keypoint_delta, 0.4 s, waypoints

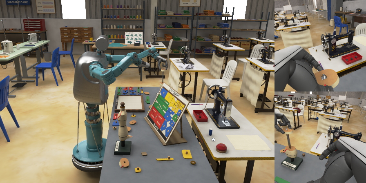R 68 518 1995, 0 81 58, 100 -1 2, 41, tips 15 8 125, 15 85 126, 6 43 74. L 255 562 2267, 1 81 -58, -100 1 0, 26, tips 15 -17 124, 15 -72 125, 6 -45 65. Base. Camera 854, 0 33 94, 100 -1 0

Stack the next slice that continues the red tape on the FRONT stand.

R500500500t500500500i500500500m500500500 L500568500515499500485500500t500494499i501506499m500500501 B500500500
